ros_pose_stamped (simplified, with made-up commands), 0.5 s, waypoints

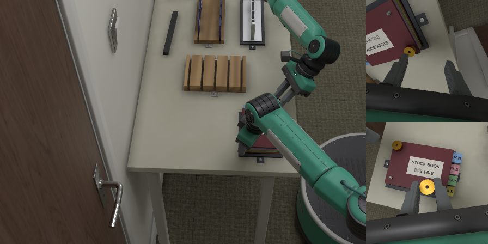R 441 91 123, 54 19 -82, 34 -94 0, 23. L 535 242 107, 13 -22 -97, 56 82 -11, 60. Base. Camera 606 1166 1345, 8 -62 -78, -100 -6 -5
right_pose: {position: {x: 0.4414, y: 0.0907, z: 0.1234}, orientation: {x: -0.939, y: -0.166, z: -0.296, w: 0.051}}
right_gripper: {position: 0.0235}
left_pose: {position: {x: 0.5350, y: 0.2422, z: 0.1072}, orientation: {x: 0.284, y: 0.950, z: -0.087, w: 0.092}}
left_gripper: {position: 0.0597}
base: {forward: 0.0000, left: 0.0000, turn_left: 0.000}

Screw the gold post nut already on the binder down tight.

right_pose: {position: {x: 0.4324, y: 0.1822, z: 0.1029}, orientation: {x: -0.922, y: -0.244, z: -0.290, w: 0.077}}
right_gripper: {position: 0.0146}
left_pose: {position: {x: 0.5395, y: 0.2974, z: 0.1345}, orientation: {x: 0.145, y: 0.955, z: -0.180, w: 0.188}}
base: {forward: 0.0000, left: -0.0001, turn_left: 0.000}
